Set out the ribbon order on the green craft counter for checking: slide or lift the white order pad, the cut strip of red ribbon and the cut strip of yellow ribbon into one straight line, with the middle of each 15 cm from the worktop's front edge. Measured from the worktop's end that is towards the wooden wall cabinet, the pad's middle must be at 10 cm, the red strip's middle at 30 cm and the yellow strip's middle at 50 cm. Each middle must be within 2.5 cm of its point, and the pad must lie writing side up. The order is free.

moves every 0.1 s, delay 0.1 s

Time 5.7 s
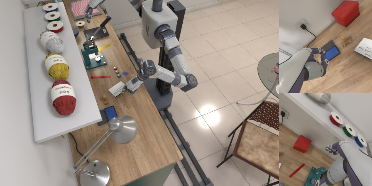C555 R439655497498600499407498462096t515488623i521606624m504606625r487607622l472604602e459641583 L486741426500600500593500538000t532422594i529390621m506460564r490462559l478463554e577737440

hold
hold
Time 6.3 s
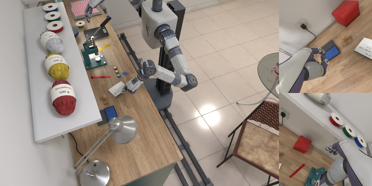C555 R439655495499600499408498461096t515488623i521606624m504606625r487607622l472604602e459641579 L489741424500600500592500539000t532422594i529390621m506460564r490462559l478463554e582737440

B501523558
B502527567
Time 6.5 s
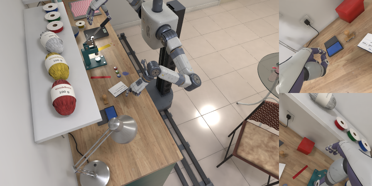C555 R446655485499600499411498454096t515488623i521606624m504606625r487607622l472604602e460641569 L500741418500600500589500546000t532422594i529390621m506460564r490462559l478463554e594737440

B503528572
B504528571
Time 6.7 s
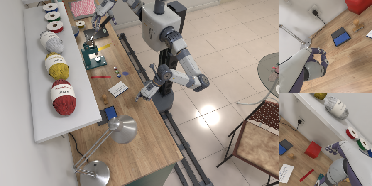C555 R461655465499600499417498444096t515488623i521606624m504606625r487607622l472604602e463641554 L522741406500600500583500556000t532422594i529390621m506460564r490462559l478463554e609737440

B505524563
B506520552
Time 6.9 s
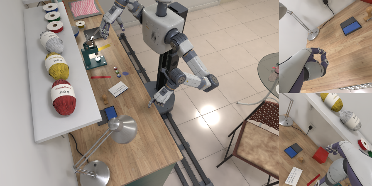C555 R470655455499600499422498438096t515488623i521606624m504606625r487607622l472604602e466641541 L536741401500600500578500562000t532422594i529390621m506460564r490462559l478463554e622737441

B505513537
B502507519
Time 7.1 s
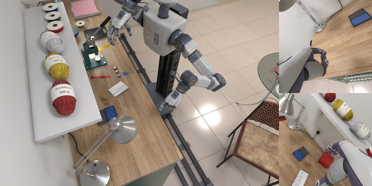C555 R479655446498600499426498432096t515488623i521606624m504606625r487607622l472604602e468641533 L548741396499600500574500568000t532422594i529390621m506460564r490462559l478463554e630737443

hold
hold
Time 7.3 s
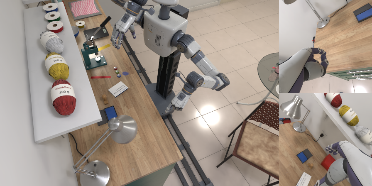C555 R482655443499600499428498431096t515488623i521606624m504606625r487607622l472604602e469641532 L552741395500600500572500569000t532422594i529390621m506460564r490462559l478463554e631737443

hold
hold
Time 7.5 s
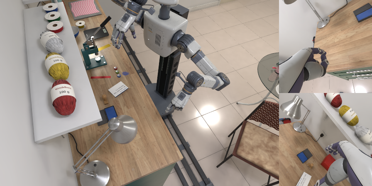C555 R481655445499600499428498431096t515488623i521606624m504606625r487607622l472604602e468641533 L551741396500600500572500569000t532422594i529390621m506460564r490462559l478463554e631737443

hold
hold
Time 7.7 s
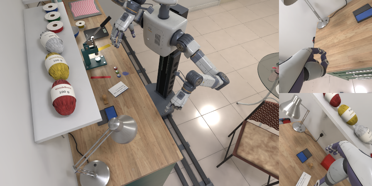C555 R480655445499600499428498431096t515488623i521606624m504606625r487607622l472604602e468641533 L551741396500600500572500569000t532422594i529390621m506460564r490462559l478463554e631737443

hold
hold
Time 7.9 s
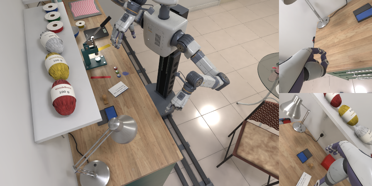C555 R481655445499600499428498431096t515488623i521606624m504606625r487607622l472604602e468641533 L551741396500600500572500569000t532422594i529390621m506460564r490462559l478463554e631737443

hold
hold
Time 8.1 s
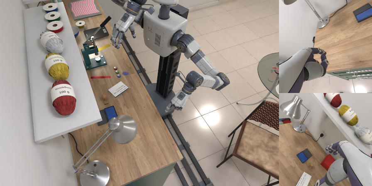C555 R481655445499600499428498431096t515488623i521606624m504606625r487607622l472604602e468641533 L551741396500600500572500569000t532422594i529390621m506460564r490462559l478463554e631737443

L491506505500503500500
L481512512500506500500
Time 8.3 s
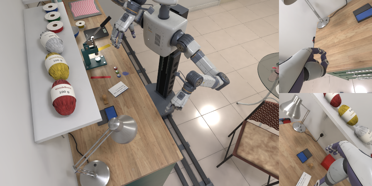C555 R481655445499600499428498431096t515488623i521606624m504606625r487607622l472604602e468641533 L550742396500600500573500568000t532422594i529390621m506460564r490462559l478463554e631737443

L471517519500509500500
L465518523499511501500
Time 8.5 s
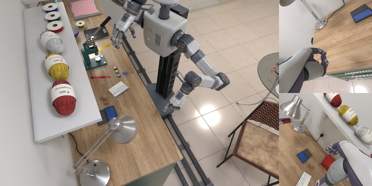C555 R481655445499600499428498431096t515488623i521606624m504606625r487607622l472604602e468641533 L545745400500600500577500564000t532422594i529390621m506460564r490462559l478463554e630736442

L461518525499512501500
L460516527500513501500
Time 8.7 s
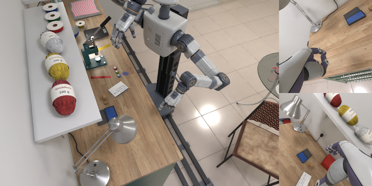C555 R481655445499600499428498431096t515488623i521606624m504606625r487607622l472604602e468641533 L539748404500600499581501559000t532422594i529390621m506460564r490462559l478463554e629734440

L460512527500514501500
L459510528500513501500e480495481
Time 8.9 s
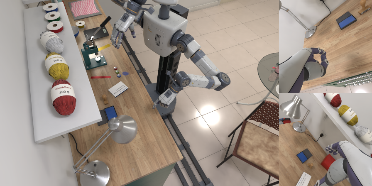C555 R481655445499600499428498431096t515488623i521606624m504606625r487607622l472604602e468641533 L531751409500600499586500551000t532422594i529390621m506460564r490462559l478463554e628730437

L458508529500512502500e469515483
L458507531500512502500e460530486
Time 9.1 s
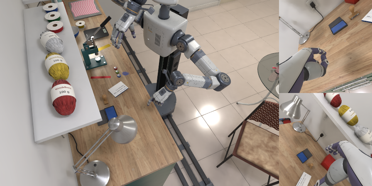C555 R481655445499600499428498431096t515488623i521606624m504606625r487607622l472604602e468641533 L523753415499600499590501543000t532422594i529390621m506460564r490462559l478463554e622732433

L459507531500511501500
L459507532500510501500
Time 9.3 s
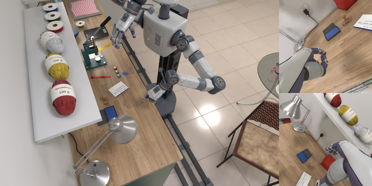C555 R481655445499600499428498431096t515488623i521606624m504606625r487607622l472604602e469641532 L513755423498600499594502534000t532422594i529390621m506460564r490462559l478463554e613739431

L459506533500508501500
L460506535500507501500
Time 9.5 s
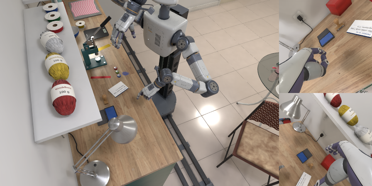C555 R481655445499600499428498431096t515488623i521606624m504606625r487607622l472604602e469641533 L507756428498600499596502530000t532422594i529390621m506460564r490462559l478463554e603744429

L461508536500505501500
L461510537500504501500
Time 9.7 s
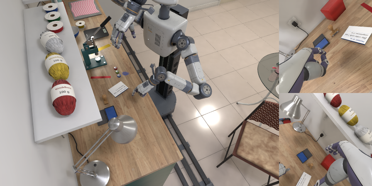C555 R481655445499600499428498431096t515488623i521606624m504606625r487607622l472604602e469641533 L497757437497600499597503525000t532422594i529390621m506460564r490462559l478463554e593749429

L462511537500503501500
L463513538
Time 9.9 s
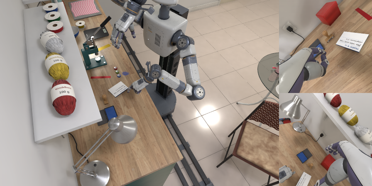C555 R481655445499600499428498431096t515488623i521606624m504606625r487607622l472604602e469641532 L491759442497600499597503523000t532422594i529390621m506460564r490462559l478463554e583753430

L465517538499501501500
L467519537
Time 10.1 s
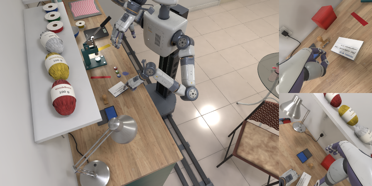C555 R481655445499600499428498431096t515488623i521606624m504606625r487607622l472604602e469641532 L484762450496600499598504522000t532422594i529390621m506460564r490462559l478463554e575757432

L474518532500500501500
L481514523
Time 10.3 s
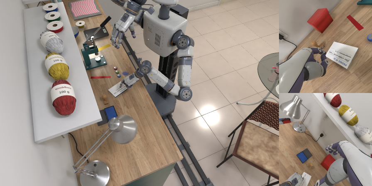C555 R481655445499600499428498431096t515488623i521606624m504606625r487607622l472604602e469641533 L477766457496600499598504521000t532422594i529390621m506460564r490462559l478463554e568760435

L490509512
hold
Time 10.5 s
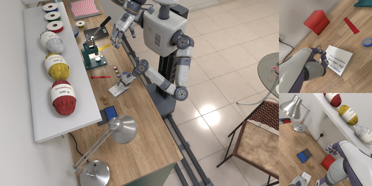C555 R481655445499600499428498431096t515488623i521606624m504606625r487607622l472604602e468641533 L474768462496600499598504522000t532422594i529390621m506460564r490462559l478463554e565762437

hold
hold
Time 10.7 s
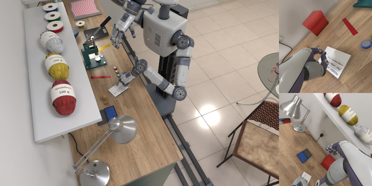C555 R481655445499600499428498431096t515488623i521606624m504606625r487607622l472604602e468641533 L473769462496600499597505522000t532422594i529390621m506460564r490462559l478463554e565762437

hold
L501512500500500501500
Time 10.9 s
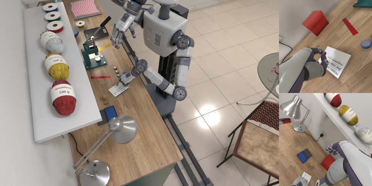C555 R481655445499600499428498431096t515488623i521606624m504606625r487607622l472604602e468641533 L473769462495600499597505522000t532422594i529390621m506460564r490462559l478463554e565762437

L501523500
L502527500
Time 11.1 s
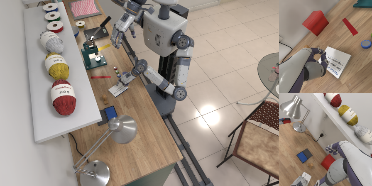C555 R481655445499600499428498431096t515488623i521606624m504606625r487607622l472604602e468641533 L474772462495600499597505522000t532422594i529390621m506460564r490462559l478463554e568763438

L501520500
L500516500
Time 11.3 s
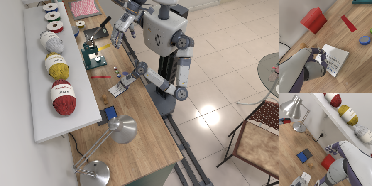C555 R481655445499600499428498431096t515488623i521606624m504606625r487607622l472604602e468641533 L474777462495600499597505522000t532422594i529390621m506460564r490462559l478463554e570765439

L500512500
L500507500
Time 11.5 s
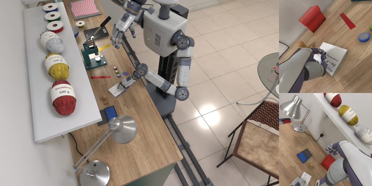C555 R481655445499600499428498431096t515488623i521606624m504606625r487607622l472604602e468641533 L474780462495600499597505522000t532422594i529390621m506460564r490462559l478463554e572766440

hold
hold
